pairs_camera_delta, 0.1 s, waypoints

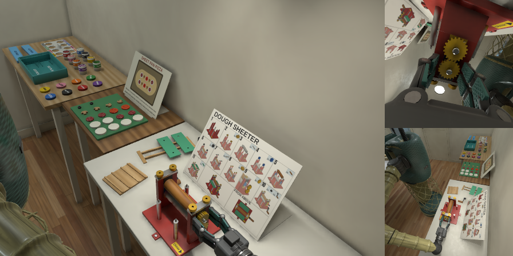R 39 287 956, -62 -47 63, -79 34 -52, 54. Base. Camera 913, 3 -82 -58

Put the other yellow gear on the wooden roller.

position x=+4 y=+3 z=-4 rotation rx=+0.4 ry=-0.1 rz=+0.4 grip=+2 | base forward=+0 left=+0 turn_left=+0.0
